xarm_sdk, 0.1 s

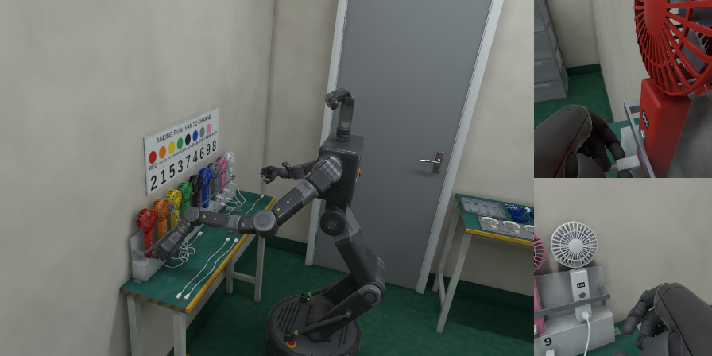R 440 -247 160, 67 33 -67, 67 -66 34, 9, tips 17 29 106, 18 65 108, 6 43 74, -10 40 66, -21 39 59. L 615 558 89, 56 4 -82, 7 -100 0, 2, tips 17 -34 107, 18 -59 109, 6 -43 74, -10 -40 66, -21 -39 59. Base. Camera -190 1722 1023, 27 -88 -38, -95 -32 7
right.set_servo_cartesian([439.5, -247.1, 159.8, 153.1, -41.6, 63.9])
right.set_gripper_position(83)
right.move_thumb(17.1, 29.5, 106.3)
right.move_index(17.9, 64.6, 107.6)
right.move_middle(5.9, 43.1, 73.7)
right.move_ring(-9.7, 39.9, 65.7)
right.move_little(-21.5, 38.9, 59.4)
left.set_servo_cartesian([614.9, 557.6, 88.7, -179.8, -34.4, 3.6])
left.set_gripper_position(18)
left.move_thumb(17.0, -34.1, 106.8)
left.move_index(18.1, -58.9, 108.6)
left.move_middle(5.8, -43.4, 74.2)
left.move_ring(-10.0, -39.9, 66.1)
left.move_little(-21.3, -38.8, 59.4)
base.move(0.0, 0.0, 0.0)

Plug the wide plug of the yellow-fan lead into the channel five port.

right.set_servo_cartesian([439.5, -246.9, 159.9, 153.0, -41.6, 63.9])
right.set_gripper_position(85)
right.move_thumb(16.8, 29.5, 106.2)
right.move_index(17.6, 64.8, 107.4)
right.move_middle(5.9, 43.4, 73.7)
right.move_ring(-9.7, 39.9, 65.8)
left.set_servo_cartesian([615.7, 557.7, 87.7, -180.1, -35.5, 2.8])
left.set_gripper_position(1)
left.move_thumb(18.0, -44.1, 100.8)
left.move_index(20.1, -47.9, 101.6)
left.move_middle(5.8, -43.4, 71.2)
left.move_ring(-10.0, -40.9, 64.1)
left.move_little(-21.3, -39.8, 57.4)
base.move(0.0, -0.2, 0.0)
